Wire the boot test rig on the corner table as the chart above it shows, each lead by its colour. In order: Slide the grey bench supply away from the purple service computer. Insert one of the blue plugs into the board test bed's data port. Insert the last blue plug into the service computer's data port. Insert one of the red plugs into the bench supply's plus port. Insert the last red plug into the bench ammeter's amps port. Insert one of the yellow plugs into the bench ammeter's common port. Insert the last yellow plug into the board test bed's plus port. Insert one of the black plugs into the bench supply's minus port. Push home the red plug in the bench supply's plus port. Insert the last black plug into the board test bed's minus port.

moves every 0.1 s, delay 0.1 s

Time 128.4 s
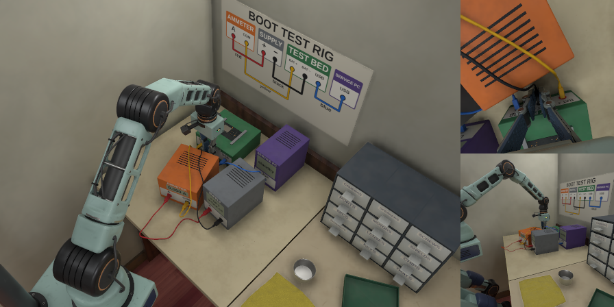C550 R485778481499600498425500566010e454661415

R507501509
hold
hold
R503501504
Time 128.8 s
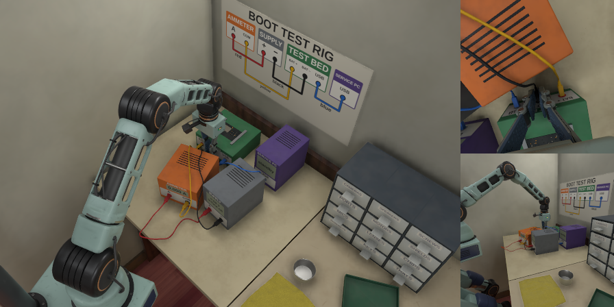C550 R485778481499600498424501565010e455662415

R501501501
R499501500
R499500499
R499500499500500500500
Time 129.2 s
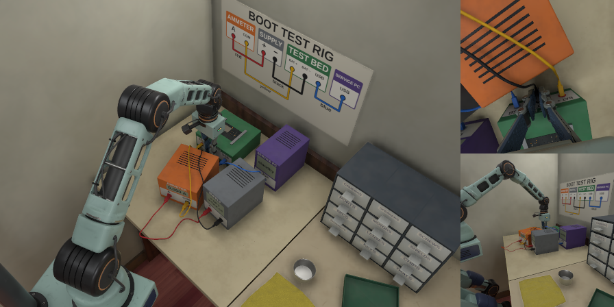C550 R485778481500600500424500566010e454660415

hold
hold
R499500500
R500500500500500500517
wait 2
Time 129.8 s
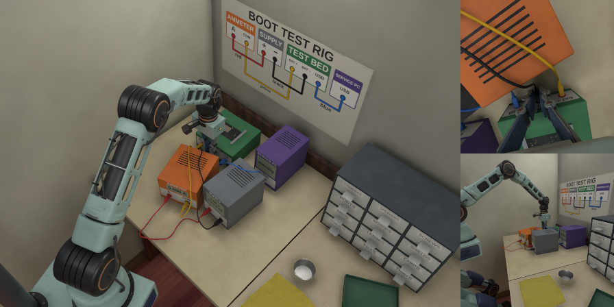C550 R485778481500600499424500565022e454661415

R500500501
hold
hold
hold
R500490499
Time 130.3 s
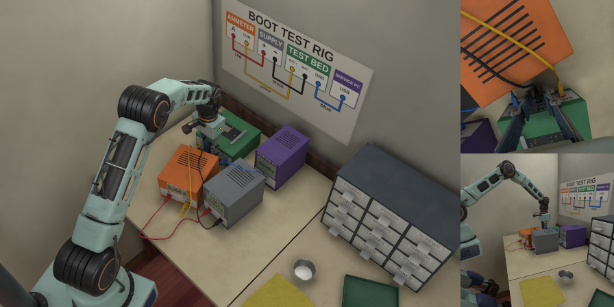C550 R485778482500600500424500565028e454661415

R499479499
R499468499
R499461499
R499454499
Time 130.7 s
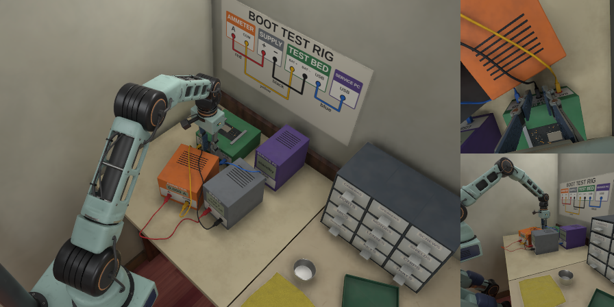C550 R485768481500600500424500565028e452654410

R498453497
R496453492
R494457486
R491465479
